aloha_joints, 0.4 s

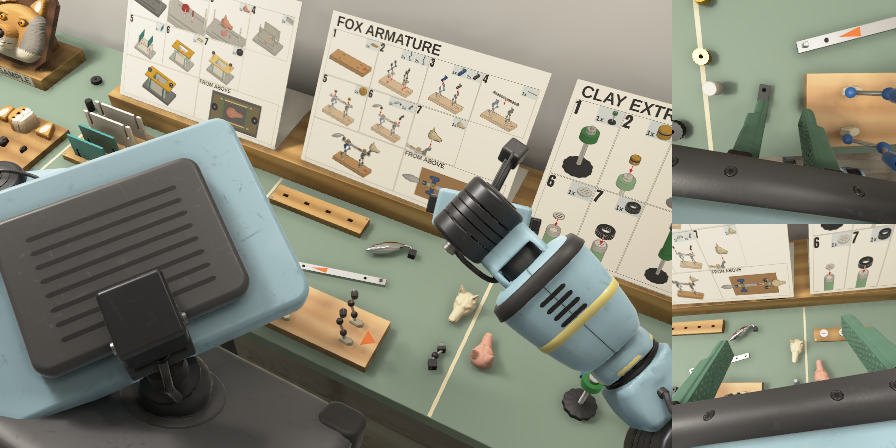R joints 132 44 -72 115 -110 88 60, 566 -167 319, 70 12 -71, 17 -99 0, 110. L joints 114 54 -85 127 -110 83 61, 475 206 80, 32 -7 -95, -22 -98 0, 32. Torso joints 362. Base. Camera -40 -293 991, 56 34 -76, 49 -87 -3
[1.984, 0.945, -1.491, 2.222, -1.924, 1.442, 1.069, 0.29, 2.307, 0.768, -1.259, 2.010, -1.928, 1.539, 1.040, 1.00, 0.362, 0.000, 0.000, 0.000]

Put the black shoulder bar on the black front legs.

[1.919, 1.000, -1.519, 2.223, -1.994, 1.385, 1.044, 0.29, 2.307, 0.767, -1.259, 2.010, -1.929, 1.540, 1.041, 1.00, 0.362, 0.000, 0.000, 0.000]
